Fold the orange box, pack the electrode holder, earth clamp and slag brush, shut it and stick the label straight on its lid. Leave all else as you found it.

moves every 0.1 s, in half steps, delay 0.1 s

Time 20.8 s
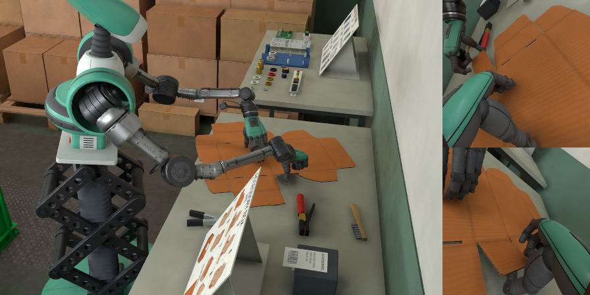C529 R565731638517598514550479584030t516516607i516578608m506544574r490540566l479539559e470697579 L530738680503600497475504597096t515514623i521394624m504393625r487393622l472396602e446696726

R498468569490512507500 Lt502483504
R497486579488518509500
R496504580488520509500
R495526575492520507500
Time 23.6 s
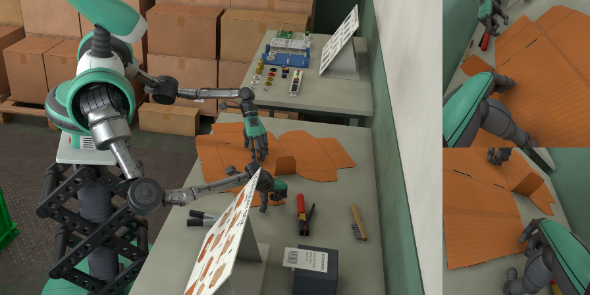C529 R542742598511599506551489585031t516515607i516578608m506544574r490540566l479539559e449698546 L530738680503600497475504597096t515513623i521394624m504393625r487393622l472396602e446696726

R503510520
R502508524
R502506524t501500500
R502506517 Lm500515502
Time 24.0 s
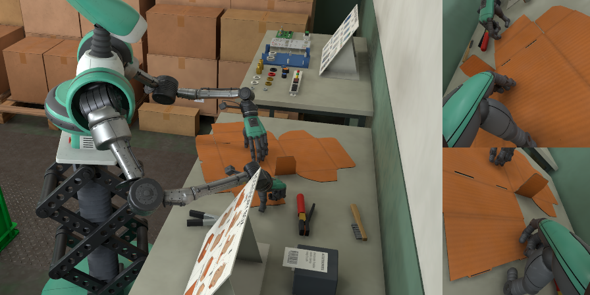C529 R542742602511599505551489585030t515515607i516578608m506544574r490540566l479539559e449699547 L530738680503600497475504597096t515513623i521394624m504394625r487393622l472396602e446696726

hold
Lt502483504
Rt501500500
R505506504
R504506508 Lt502482504
R503506512 Lm500516503
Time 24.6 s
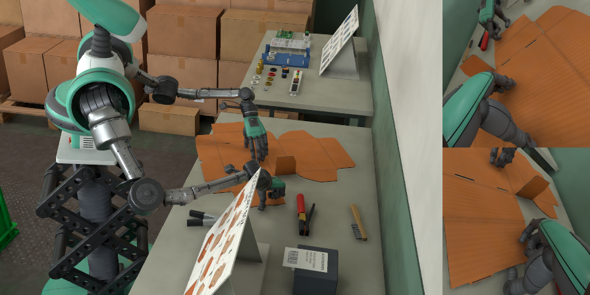C529 R542742603511599505551489585030t516516607i516578608m506544574r490540566l479539559e450699547 L530738680503600497475504597096t515513623i521394624m504393625r487393622l472396602e446696726

R503506512
hold
Rt503501500
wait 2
R506508512500498500500 Lt502481505
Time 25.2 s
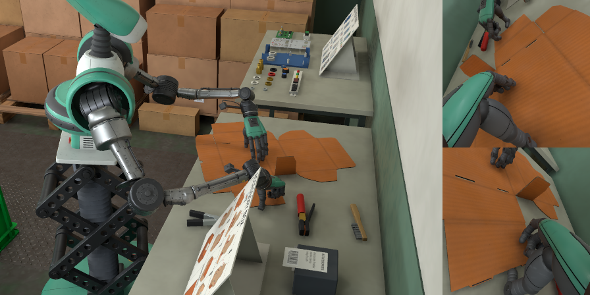C529 R542742603511599505551490585031t514515607i516578608m506544574r490540566l479539559e450699548 L530738680503600497475504597096t515513623i521394624m504393625r487393622l472396602e446696726

R508506516t504502499
R507500518
R507492518 Lm501516503
R507482518502500501500t504504498
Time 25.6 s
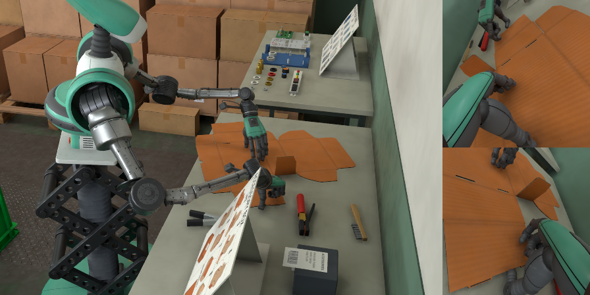C529 R542741604511599505550490586033t515513608i516578608m506544574r490540566l479539559e450699548 L530738680503600497475504597096t515513623i521394624m504394625r487393622l472396602e446696726

R505474519
R503464525t504506497 Lt501481505
R502458534
R499456540t505506496 Lt501480504
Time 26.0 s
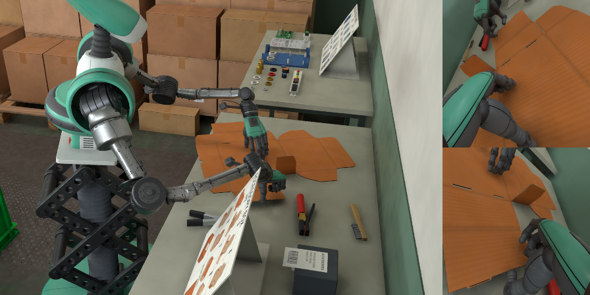C529 R542734605512599505550490586032t514514608i516578608m506544574r490540566l479539559e452698547 L530738680503600496474505597096t515513623i521394624m504395625r487393622l472396602e446696726

R499462544t505506496
R499478540 Lt502480504m500514502
R502498530
hold
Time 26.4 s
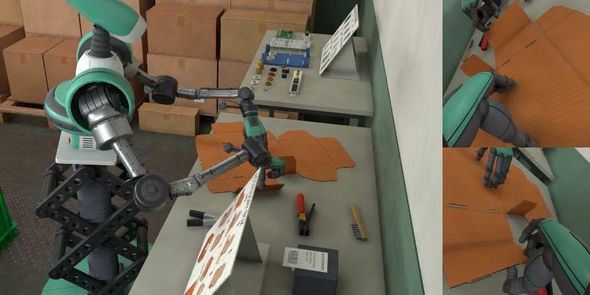C529 R541726610512599505550490586028t517518606i516578608m506544574r490540566l479539559e454697548 L530738680503600497474504597096t514513623i521394624m503394625r487393622l472396602e446696726

hold
Rt502501499 Lt503480504
R506516512t502500499 Lm501514503
R509508502503500500500t501499500
R511498486507500498500 Lt504480505m502513503
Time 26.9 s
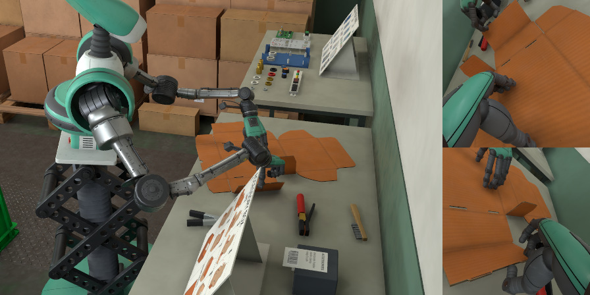C529 R541726610511599505550490586027t518519606i516578608m506544574r490540566l479539559e454697548 L530738680503600497474504597096t514513623i521394624m503394625r487393622l472396602e446696726

R514524463511500496500t500498500
R515562441512500494500t498497501 Lt503480504
R511584450509500495500 Lm500514502
R508574476506500495500 Lt502482504
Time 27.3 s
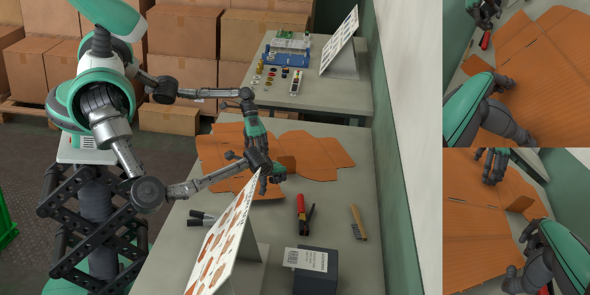C529 R543733602515598512549482585029t517517607i516578608m506544574r490540566l479539559e448699546 L530738681503600497474504597096t516511623i521394624m505393626r487393622l472396602e446696726

R505548504t499499500
R502522517t499500500
R500504526
R500494530
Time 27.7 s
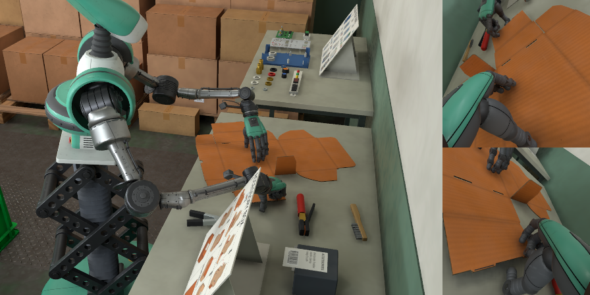C529 R542741602517598514549479585030t516516607i516578608m506544574r490540566l479539559e447701547 L530738680503600497474504597096t515512623i521394624m504394625r487393622l472396602e446696726

R501480528
R502466524 Lm500513502
R501454528 Lt502481504
R499450540
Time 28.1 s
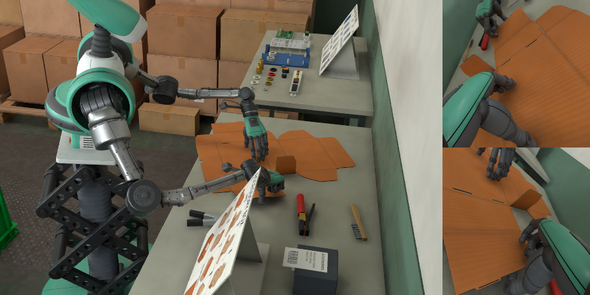C529 R542735607517598514549480585030t516516607i516578608m506544574r490540566l479539559e448700547 L530738680503600497474504597096t515512623i521394624m504394625r487393622l472396602e446696726

R498456552498500503500 Lm500513503
R496468560494502505500
R496482568490502507500
R496496570490500507500
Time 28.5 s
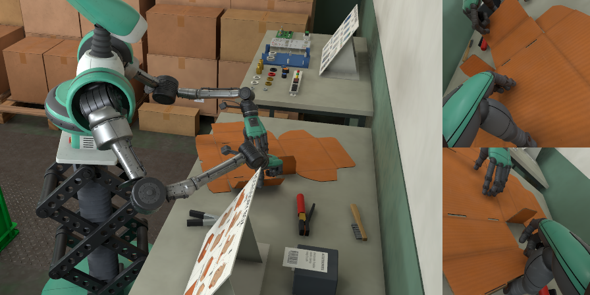C529 R540726618515598511550483585031t515515607i516578608m506544574r490540566l479539559e453699551 L530738680503600497475504597096t515512623i521394624m504394625r487393622l472396602e446696726

R493510571492500507500 Lt502481504m500513503
R493522571495502506500t504503499l500500501
R499522557t508506498
Rt512510496 Lm500512503
